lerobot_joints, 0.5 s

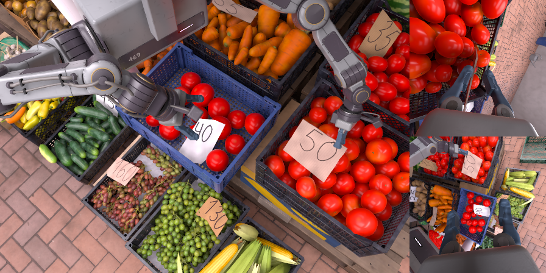R joints 143 42 66 124 42 -27 145, 341 -64 934, 20 53 -83, 72 -65 -24, 72. L joints 68 41 65 40 17 -34 133, 505 347 559, 38 -41 -83, 22 -83 51, 18. Torso joints 550. Base. Camera 698 -223 1671, -38 18 -91, 56 83 -6
{"right_j1.pos": 142.7, "right_j2.pos": 42.3, "right_j3.pos": 66.2, "right_j4.pos": 124.5, "right_j5.pos": 41.7, "right_j6.pos": -26.8, "right_j7.pos": 144.8, "right_grip.pos": 100, "left_j1.pos": 67.9, "left_j2.pos": 40.7, "left_j3.pos": 64.7, "left_j4.pos": 40.5, "left_j5.pos": 17.4, "left_j6.pos": -34.2, "left_j7.pos": 133.3, "left_grip.pos": 26, "t1.pos": 550.3, "forward.pos": 0.0, "left.pos": 0.0, "turn_left.pos": 0.0}

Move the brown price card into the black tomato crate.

{"right_j1.pos": 142.7, "right_j2.pos": 42.3, "right_j3.pos": 66.2, "right_j4.pos": 124.5, "right_j5.pos": 41.8, "right_j6.pos": -26.9, "right_j7.pos": 144.8, "right_grip.pos": 100, "left_j1.pos": 84.8, "left_j2.pos": 59.4, "left_j3.pos": 62.6, "left_j4.pos": 74.0, "left_j5.pos": 30.5, "left_j6.pos": -18.0, "left_j7.pos": 131.5, "left_grip.pos": 100, "t1.pos": 550.3, "forward.pos": 0.0, "left.pos": 0.0, "turn_left.pos": 0.0}
